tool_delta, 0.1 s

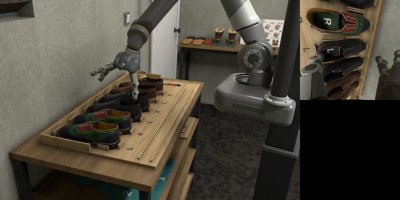R -141 459 1255, -36 93 12, -88 -38 30, 152, tips 0 -93 175, 30 124 157, 0 90 178, -30 125 157. Base. Camera 641, 1 39 92, 100 -2 0

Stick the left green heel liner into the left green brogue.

R489520523t500501500r500499500 B500500500
